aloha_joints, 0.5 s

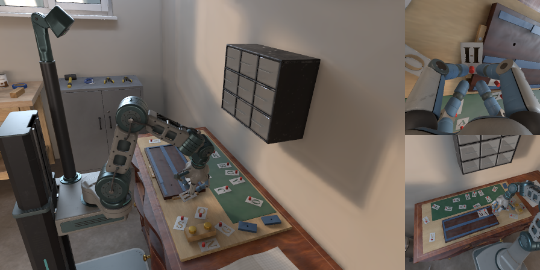R joints 70 -57 10 119 -31 51 -49, 437 -107 71, 1 33 -94, 51 81 30, 25, tips 0 -22 157, 22 0 158, 0 22 157, -22 0 157. Torso joints 508. Base. Camera 91 -989 775, 36 83 -43, 93 -37 4
[1.228, -0.988, 0.171, 2.078, -0.547, 0.887, -0.849, 0.16, 0.000, -0.022, 0.157, 0.022, 0.000, 0.158, 0.000, 0.022, 0.157, -0.022, 0.000, 0.157, 0.508, 0.000, 0.000, 0.000]

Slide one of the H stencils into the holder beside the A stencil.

[1.230, -0.941, 0.252, 2.060, -0.617, 0.863, -0.869, 0.16, 0.000, -0.022, 0.158, 0.022, 0.000, 0.158, 0.000, 0.022, 0.157, -0.021, 0.000, 0.157, 0.508, 0.000, 0.000, 0.000]
